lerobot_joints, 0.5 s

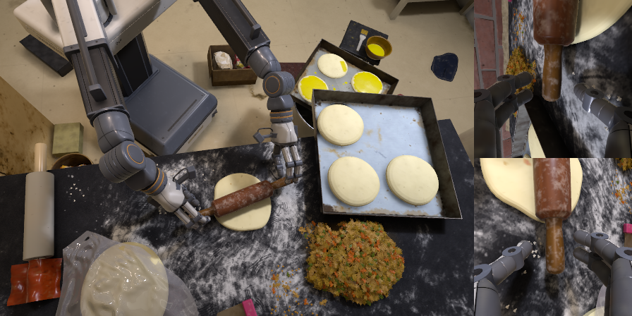R joints 32 91 136 29 -64 -14, 672 -438 48, 62 13 -77, 73 -45 51, 49, tips 0 -34 145, 12 32 146, -12 32 147. L joints -22 86 234 34 -35 -36, 805 -217 44, 61 -59 -53, -45 29 -84, 49, tips 0 34 145, 12 -33 147, -12 -32 147. Torso joints 567. Camera 770 -524 774, -13 34 -93, 82 57 9
{"right_j1.pos": 32.4, "right_j2.pos": 91.3, "right_j3.pos": 136.0, "right_j4.pos": 29.3, "right_j5.pos": -64.1, "right_j6.pos": -14.4, "right_grip.pos": 39, "right_thumb_x.pos": 0.0, "right_thumb_y.pos": -33.6, "right_thumb_z.pos": 145.2, "right_index_x.pos": 11.5, "right_index_y.pos": 32.4, "right_index_z.pos": 146.5, "right_middle_x.pos": -11.5, "right_middle_y.pos": 32.4, "right_middle_z.pos": 146.8, "left_j1.pos": -21.9, "left_j2.pos": 85.5, "left_j3.pos": 234.2, "left_j4.pos": 34.3, "left_j5.pos": -34.7, "left_j6.pos": -35.6, "left_grip.pos": 39, "left_thumb_x.pos": 0.0, "left_thumb_y.pos": 33.9, "left_thumb_z.pos": 145.0, "left_index_x.pos": 11.5, "left_index_y.pos": -32.7, "left_index_z.pos": 146.5, "left_middle_x.pos": -11.5, "left_middle_y.pos": -32.5, "left_middle_z.pos": 146.6, "t1.pos": 566.6}

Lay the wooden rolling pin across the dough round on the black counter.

{"right_j1.pos": 35.2, "right_j2.pos": 100.8, "right_j3.pos": 119.5, "right_j4.pos": 28.8, "right_j5.pos": -73.8, "right_j6.pos": -12.0, "right_grip.pos": 43, "right_thumb_x.pos": 0.0, "right_thumb_y.pos": -36.5, "right_thumb_z.pos": 145.2, "right_index_x.pos": 11.5, "right_index_y.pos": 35.3, "right_index_z.pos": 146.4, "right_middle_x.pos": -11.5, "right_middle_y.pos": 35.3, "right_middle_z.pos": 146.7, "left_j1.pos": -20.0, "left_j2.pos": 92.1, "left_j3.pos": 186.1, "left_j4.pos": 31.7, "left_j5.pos": -41.2, "left_j6.pos": -32.3, "left_grip.pos": 43, "left_thumb_x.pos": 0.0, "left_thumb_y.pos": 36.8, "left_thumb_z.pos": 145.0, "left_index_x.pos": 11.5, "left_index_y.pos": -34.8, "left_index_z.pos": 146.5, "left_middle_x.pos": -11.5, "left_middle_y.pos": -35.7, "left_middle_z.pos": 146.5, "t1.pos": 566.6}
